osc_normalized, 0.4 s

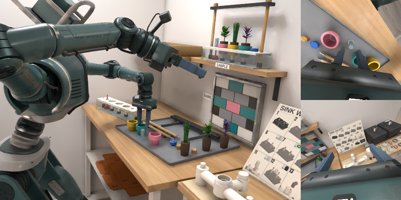R 480 -304 424, 91 7 -40, 8 -100 0, 110. L 393 236 94, 0 -1 -100, -77 64 0, 36. Base. Camera 300 -1046 517, 9 97 -24, 100 -8 5

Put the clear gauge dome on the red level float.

[0.000, 0.000, 0.000, 0.000, 0.000, 0.000, -1.00, -0.003, -0.007, -0.051, 0.000, 0.000, 0.000, 0.36, 0.000, 0.000, 0.000]
